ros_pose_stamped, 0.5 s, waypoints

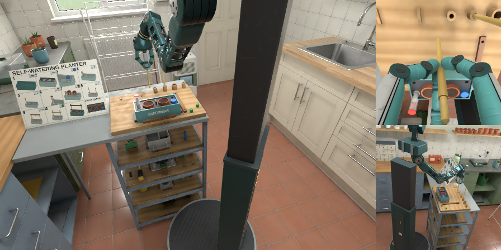R 509 -315 221, 1 -1 -100, -98 -19 -1, 4, tips 0 -7 151, 11 7 152, -9 5 152. Base. Camera -188 588 661, 36 -71 -61, -90 -43 -4
pose: {position: {x: 0.5089, y: -0.3146, z: 0.2214}, orientation: {x: 0.773, y: -0.635, z: 0.007, w: 0.000}}
gripper: {position: 0.0040}
thumb: {thumb_x: 0.0000, thumb_y: -0.0075, thumb_z: 0.1513}
index: {index_x: 0.0114, index_y: 0.0066, index_z: 0.1516}
middle: {middle_x: -0.0088, middle_y: 0.0051, middle_z: 0.1516}
base: {forward: 0.0000, left: 0.0000, turn_left: 0.000}

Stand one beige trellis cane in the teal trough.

pose: {position: {x: 0.4767, y: -0.1454, z: 0.2325}, orientation: {x: 0.688, y: -0.726, z: 0.001, w: -0.002}}
gripper: {position: 0.0000}
thumb: {thumb_x: 0.0000, thumb_y: 0.0033, thumb_z: 0.1454}
index: {index_x: -0.0033, index_y: -0.0014, index_z: 0.1430}
middle: {middle_x: 0.0055, middle_y: -0.0027, middle_z: 0.1424}
base: {forward: -0.0002, left: 0.0000, turn_left: 0.000}
